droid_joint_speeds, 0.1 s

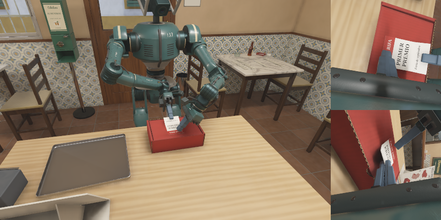R joints 79 10 -119 113 6 -98 30, 461 -5 953, 92 0 -40, 40 0 92, 0. L joints 60 14 -52 65 78 -82 -52, 561 12 960, -3 -55 -84, -100 -1 4, 0. Torso joints 458. Base. Camera 1188 -194 1474, -82 18 -54, 21 98 1

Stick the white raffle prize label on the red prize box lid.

[-0.01, 0.00, 0.00, -0.02, 0.00, 0.02, 0.00, 1.00, -0.04, -0.03, -0.02, -0.08, -0.02, 0.06, -0.07, 1.00, 0.000, 0.000, 0.000, 0.00]
